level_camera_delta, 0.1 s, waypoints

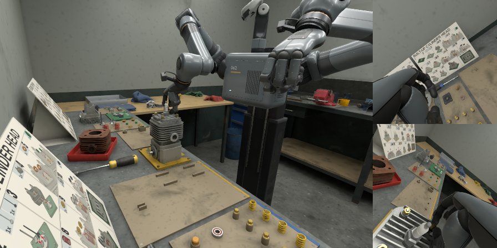R -57 204 808, -1 100 1, -45 -1 89, 0, tips 15 36 106, 25 55 108, 6 45 63, -14 43 56. L 203 61 442, 0 100 -1, 77 0 64, 6, tips 17 -30 108, 25 -62 109, 6 -44 75, -13 -40 66. Base. Camera 379, 1 29 96, 100 -4 0

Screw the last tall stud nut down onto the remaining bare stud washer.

R499501499500499500500t501501499i500499499m500500501r500500500 L499501499500499500501t500499499i500501500m500501500r500500499 B500500500
